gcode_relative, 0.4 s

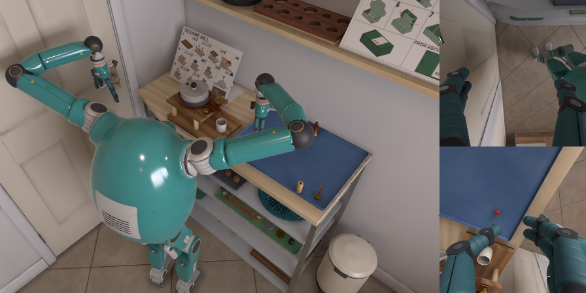R 376 -315 189, 0 0 -100, -98 -21 0, 32, tips 0 -25 145, 12 24 146, -12 24 147. L 251 378 239, 0 -1 -100, -35 -94 1, 126, tips 0 75 145, 12 -74 147, -12 -74 147. Base. Camera -657 -621 1198, 62 30 -73, 43 -90 0

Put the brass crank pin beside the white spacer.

T1 G91 G1 X-35.1 Y-105.9 Z-19.8 A0.0 B-0.1 C14.9 S32.1
